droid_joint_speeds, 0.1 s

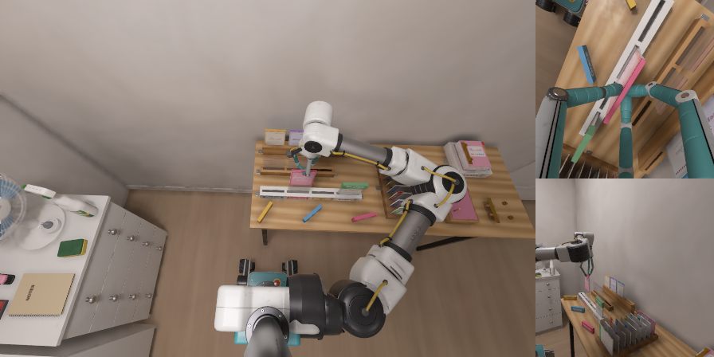R joints 99 45 -81 121 104 -100 79, 484 -134 253, -5 0 -100, 100 -2 -5, 1, tips 0 -9 199, 4 5 198, -4 5 199. Torso joints 360. Base. Camera 67 -6 1063, 42 2 -91, 3 -100 0

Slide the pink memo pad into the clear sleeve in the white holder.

[-0.15, 0.04, -0.25, 0.09, -0.28, 0.25, -0.01, 0.90, 0.000, 0.000, 0.000, 0.000, 0.000, 0.000, 0.000, 0.000, 0.000, -0.003, 0.000, 0.000, 0.00]
